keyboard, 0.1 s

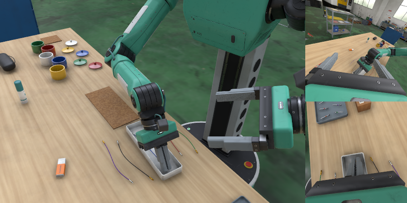R 44 608 493, 26 85 -45, -87 1 -50, 3. L 130 325 379, -89 32 31, 29 -13 95, 110. Camera 1435, 1 60 80, 100 -1 0

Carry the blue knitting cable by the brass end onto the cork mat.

R> a2 r18 w2 x3
